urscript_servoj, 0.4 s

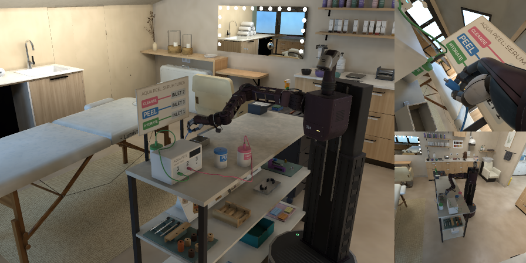R joints 99 73 -119 103 3 -66 91, 559 -475 1023, 40 -54 -74, 72 -32 62, 8, tips 13 31 103, 20 53 105, 5 51 104, -9 35 47, -18 35 43. Torso joints 675. Base. Camera 1526 1109 1713, -50 -79 -35, -84 54 0
servoj([1.7266, 1.2803, -2.0700, 1.7931, 0.0571, -1.1516, 1.5929])
rq_move(229)
set_thumb([0.013, 0.031, 0.103])
set_index([0.020, 0.053, 0.105])
set_middle([0.005, 0.051, 0.104])
set_ring([-0.009, 0.035, 0.047])
set_little([-0.018, 0.035, 0.043])
set_torso([0.675])
set_base([0.000, 0.000, 0.0000])

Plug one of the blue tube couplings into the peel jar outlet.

rq_move(255)
set_thumb([0.015, 0.045, 0.098])
set_index([0.018, 0.043, 0.102])
set_middle([0.005, 0.045, 0.102])
set_ring([-0.009, 0.035, 0.048])
set_little([-0.018, 0.035, 0.042])
set_base([0.000, 0.000, 0.0001])
